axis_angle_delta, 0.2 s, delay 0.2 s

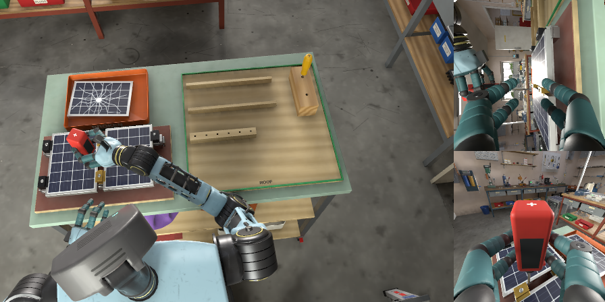R 517 166 1148, 53 81 -26, 84 -54 2, 34, tips 19 -24 129, 19 27 131, -19 26 131, -19 -24 130. L 361 170 1022, 88 -46 -14, -13 6 -99, 36, tips 19 26 131, 19 -26 131, -19 -26 131, -19 27 131. Base. Camera -77 -137 2145, 44 -10 -89, -22 -98 1

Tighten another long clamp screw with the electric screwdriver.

right position: 9.8 -0.8 0.7; rotation: -0.01 0.01 -1.00 13.8; gripper: 2.0; thumb: -0.1 3.7 -2.0; index: 0.0 -5.4 -4.1; middle: 0.0 -5.4 -4.1; ring: 0.0 5.1 -3.8
left position: 0.1 0.1 0.0; gripper: 3.6; thumb: 0.0 0.0 0.0; index: 0.0 0.0 0.0; middle: 0.0 0.0 0.0; ring: 0.0 0.0 -0.1
base: 0.0 0.0 0.0
